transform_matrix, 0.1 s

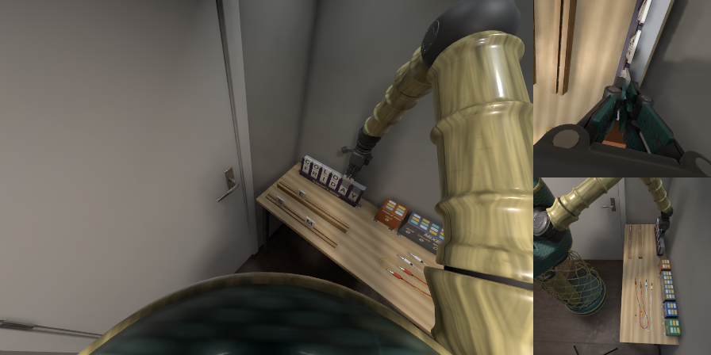R 814 -391 976, 0 0 -100, 76 -65 0, 4. Base. Head 2 48. Camera 129 2 1693, 67 2 -74, 3 -100 0
matrix: 0.647 0.763 0.003 0.814 0.763 -0.647 -0.003 -0.391 0.000 0.004 -1.000 0.976; gripper: 0.004
base: 0.000 0.000 0.000
head: 0.035 0.838

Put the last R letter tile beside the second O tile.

matrix: 0.647 0.762 0.003 0.814 0.762 -0.647 -0.003 -0.390 0.000 0.004 -1.000 0.966; gripper: 0.000
